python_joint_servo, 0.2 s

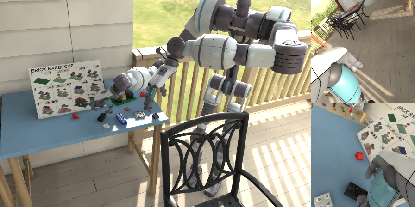R joints 17 29 2 99 -8 -91 68, 600 -548 825, 2 -5 -100, 34 -94 5, 29, tips 24 24 133, 25 92 135, 8 54 93. L joints 107 18 -99 102 -124 80 -90, 682 -127 1126, 0 0 -100, -100 0 0, 119, tips 21 13 152, 30 -130 154, 6 -130 154. Torso joints 552. Base. Camera 1585 393 1803, -72 -42 -56, -54 84 7
right.servo_j([0.301, 0.500, 0.030, 1.736, -0.148, -1.595, 1.182])
right.gripper.move(0.029)
right.move_thumb(0.024, 0.024, 0.133)
right.move_index(0.025, 0.092, 0.135)
right.move_middle(0.008, 0.054, 0.093)
left.servo_j([1.860, 0.313, -1.721, 1.786, -2.156, 1.397, -1.575])
left.gripper.move(0.119)
left.move_thumb(0.021, 0.013, 0.152)
left.move_index(0.030, -0.130, 0.154)
left.move_middle(0.006, -0.130, 0.154)
torso.move(0.552)
base.move(0.000, 0.000, 0.000)

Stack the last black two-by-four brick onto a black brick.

right.servo_j([0.293, 0.490, 0.026, 1.708, -0.159, -1.560, 1.194])
right.move_index(0.025, 0.093, 0.135)
right.move_middle(0.008, 0.054, 0.092)
